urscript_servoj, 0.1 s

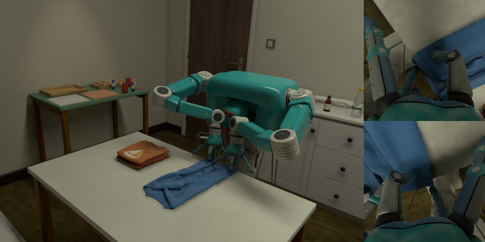R joints 84 24 -94 131 57 -83 -70, 267 -35 9, 23 8 -97, -92 -31 -24, 34, tips 0 -23 123, 96 0 108, 0 24 123, -96 0 109. L joints 72 30 -85 134 -123 100 136, 279 95 8, 23 8 -97, 92 30 25, 34, tips 0 24 123, 92 0 112, 0 -24 123, -95 0 110. Torso joints 376. Base. Camera 1328 719 655, -70 -63 -33, -68 73 3
servoj([1.4739, 0.4184, -1.6324, 2.2910, 0.9969, -1.4409, -1.2248]) # right
rq_move(187) # right
set_thumb([0.000, -0.023, 0.123]) # right
set_index([0.096, 0.000, 0.108]) # right
set_middle([0.000, 0.024, 0.123]) # right
set_ring([-0.096, 0.000, 0.109]) # right
servoj([1.2601, 0.5151, -1.4891, 2.3361, -2.1450, 1.7366, 2.3820]) # left
rq_move(186) # left
set_thumb([0.000, 0.024, 0.123]) # left
set_index([0.092, 0.000, 0.112]) # left
set_middle([0.000, -0.024, 0.123]) # left
set_ring([-0.095, 0.000, 0.110]) # left
set_torso([0.376])
set_base([0.000, 0.000, 0.0000])

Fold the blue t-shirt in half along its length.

servoj([1.4725, 0.4157, -1.6336, 2.2863, 0.9979, -1.4389, -1.2267]) # right
set_thumb([0.000, -0.024, 0.123]) # right
set_ring([-0.096, 0.000, 0.108]) # right
servoj([1.2573, 0.5159, -1.4920, 2.3311, -2.1487, 1.7326, 2.3779]) # left
rq_move(187) # left
set_index([0.096, 0.000, 0.108]) # left
set_ring([-0.096, 0.000, 0.109]) # left
set_base([0.000, 0.000, 0.0002])
